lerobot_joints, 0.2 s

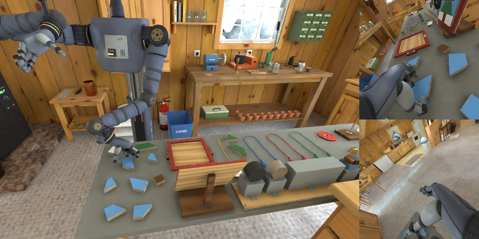R joints 98 41 -82 130 -135 86 -21, 530 -55 1310, 53 67 -52, 71 -69 -17, 96, tips 15 -12 123, 21 106 124, 4 106 125, -13 107 122, -28 104 102. L joints 22 -7 -32 66 -24 -114 150, 476 139 828, 22 12 -97, 50 -87 0, 37, tips 15 -11 112, 15 -82 113, 6 -44 74, -10 -41 66, -21 -39 59. Torso joints 840. Base. Camera 1040 457 1428, -85 -10 -51, -13 99 2
{"right_j1.pos": 97.9, "right_j2.pos": 41.0, "right_j3.pos": -82.0, "right_j4.pos": 130.4, "right_j5.pos": -135.3, "right_j6.pos": 86.5, "right_j7.pos": -21.1, "right_grip.pos": 100, "right_thumb_x.pos": 14.9, "right_thumb_y.pos": -12.1, "right_thumb_z.pos": 123.1, "right_index_x.pos": 21.1, "right_index_y.pos": 105.6, "right_index_z.pos": 124.2, "right_middle_x.pos": 3.9, "right_middle_y.pos": 106.3, "right_middle_z.pos": 125.3, "right_ring_x.pos": -12.5, "right_ring_y.pos": 106.7, "right_ring_z.pos": 121.6, "right_little_x.pos": -28.2, "right_little_y.pos": 104.3, "right_little_z.pos": 102.2, "left_j1.pos": 22.0, "left_j2.pos": -6.6, "left_j3.pos": -31.5, "left_j4.pos": 65.8, "left_j5.pos": -24.2, "left_j6.pos": -113.8, "left_j7.pos": 150.2, "left_grip.pos": 38, "left_thumb_x.pos": 15.0, "left_thumb_y.pos": -11.3, "left_thumb_z.pos": 112.1, "left_index_x.pos": 15.4, "left_index_y.pos": -81.9, "left_index_z.pos": 113.2, "left_middle_x.pos": 6.0, "left_middle_y.pos": -43.8, "left_middle_z.pos": 73.8, "left_ring_x.pos": -9.7, "left_ring_y.pos": -40.7, "left_ring_z.pos": 66.2, "left_little_x.pos": -20.9, "left_little_y.pos": -38.8, "left_little_z.pos": 59.3, "t1.pos": 840.0, "forward.pos": 0.0, "left.pos": 0.0, "turn_left.pos": 0.0}

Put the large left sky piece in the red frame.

{"right_j1.pos": 97.9, "right_j2.pos": 40.9, "right_j3.pos": -82.0, "right_j4.pos": 130.3, "right_j5.pos": -135.2, "right_j6.pos": 86.5, "right_j7.pos": -21.1, "right_grip.pos": 100, "right_thumb_x.pos": 14.9, "right_thumb_y.pos": -12.0, "right_thumb_z.pos": 123.1, "right_index_x.pos": 21.1, "right_index_y.pos": 105.6, "right_index_z.pos": 124.3, "right_middle_x.pos": 3.9, "right_middle_y.pos": 106.3, "right_middle_z.pos": 125.3, "right_ring_x.pos": -12.6, "right_ring_y.pos": 106.7, "right_ring_z.pos": 121.6, "right_little_x.pos": -28.2, "right_little_y.pos": 104.3, "right_little_z.pos": 102.2, "left_j1.pos": 23.1, "left_j2.pos": -5.8, "left_j3.pos": -33.4, "left_j4.pos": 63.0, "left_j5.pos": -20.9, "left_j6.pos": -112.3, "left_j7.pos": 152.3, "left_grip.pos": 38, "left_thumb_x.pos": 15.0, "left_thumb_y.pos": -11.1, "left_thumb_z.pos": 112.1, "left_index_x.pos": 15.4, "left_index_y.pos": -81.6, "left_index_z.pos": 113.7, "left_middle_x.pos": 6.0, "left_middle_y.pos": -43.8, "left_middle_z.pos": 74.6, "left_ring_x.pos": -9.7, "left_ring_y.pos": -40.7, "left_ring_z.pos": 66.3, "left_little_x.pos": -21.5, "left_little_y.pos": -38.7, "left_little_z.pos": 59.0, "t1.pos": 839.7, "forward.pos": -0.1, "left.pos": 0.0, "turn_left.pos": 0.0}
